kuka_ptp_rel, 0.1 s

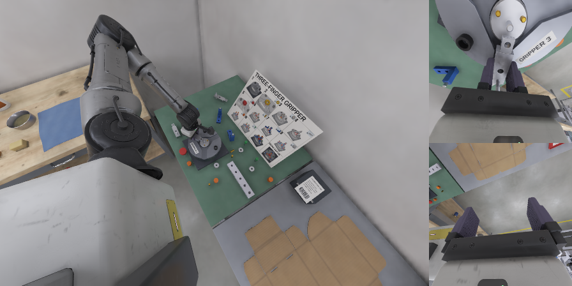R joints 13 122 6 122 127 -89 30, 318 -408 546, 0 0 -100, 0 -100 0, 94. L joints 57 93 -111 135 46 -54 7, 195 417 100, -1 1 -100, -76 -65 0, 26. Torso joints 501. Base. Head 70 66. Camera 180 56 767, 14 38 -91, 94 -34 0

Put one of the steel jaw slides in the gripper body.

R: PTP_REL {A1 -0.07, A2 0.02, A3 0.05, A4 -0.03, A5 0.01, A6 0.03, A7 0.00}
L: PTP_REL {A1 0.28, A2 -0.17, A3 0.85, A4 -1.56, A5 5.56, A6 0.48, A7 -4.12}
L: GRIP(11.0)
